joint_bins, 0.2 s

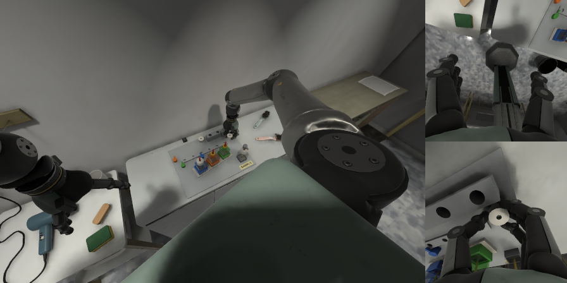R joints 77 50 -125 57 -46 15 -134, 527 -523 33, -1 1 -100, -50 -86 0, 30, tips 0 -20 144, 23 14 144, 0 28 147, -23 14 144. L joints 122 33 -107 131 -73 21 -83, 392 124 381, 0 0 -100, 0 -100 0, 126, tips 0 76 145, 23 -74 147, 0 -74 147, -23 -74 147. Torso joints 883. Base. Head -39 53. Camera 113 -48 801, 46 -38 -80, -63 -78 0

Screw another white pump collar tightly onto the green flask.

144 140 128 150 116 120 128 30 128 128 128 128 128 128 128 128 128 128 128 128 128 128 128 128 128 128 128 255 128 128 128 128 128 128 128 128 128 128 128 128 128 128 128 128 128 128
